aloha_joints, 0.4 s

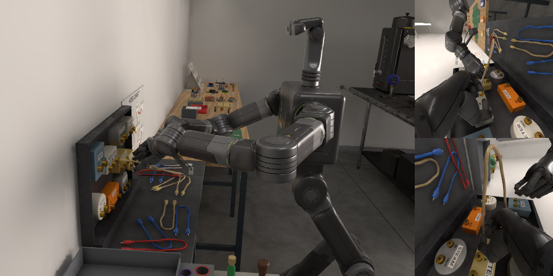R joints 60 10 -62 80 39 -46 -45, 608 87 996, 76 0 -64, 0 100 0, 0, tips 17 36 107, 19 55 108, 6 45 63, -10 43 55, -22 42 50. L joints 84 64 -87 97 -60 35 77, 560 233 1064, 76 -13 -64, 18 98 0, 13, tips 18 -27 106, 17 -67 108, 6 -44 74, -10 -40 66, -21 -39 59. Torso joints 352. Base. Camera 326 1339 1513, 2 -96 -29, -100 -3 4
[1.467, 1.109, -1.520, 1.691, -1.050, 0.604, 1.347, 0.14, 0.018, -0.027, 0.106, 0.017, -0.067, 0.108, 0.006, -0.044, 0.074, -0.010, -0.040, 0.066, -0.021, -0.039, 0.059, 1.043, 0.173, -1.083, 1.398, 0.681, -0.810, -0.778, 0.00, 0.017, 0.036, 0.107, 0.019, 0.055, 0.108, 0.006, 0.045, 0.063, -0.010, 0.043, 0.055, -0.022, 0.042, 0.050, 0.352, 0.000, 0.000, 0.000]

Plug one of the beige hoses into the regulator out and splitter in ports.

[1.467, 1.108, -1.520, 1.689, -1.049, 0.605, 1.346, 0.14, 0.018, -0.027, 0.106, 0.017, -0.067, 0.108, 0.006, -0.044, 0.074, -0.010, -0.040, 0.066, -0.021, -0.039, 0.059, 1.052, 0.164, -1.084, 1.357, 0.703, -0.790, -0.804, 0.00, 0.018, 0.044, 0.103, 0.020, 0.048, 0.104, 0.006, 0.045, 0.062, -0.010, 0.044, 0.055, -0.022, 0.042, 0.050, 0.352, 0.000, 0.000, 0.000]
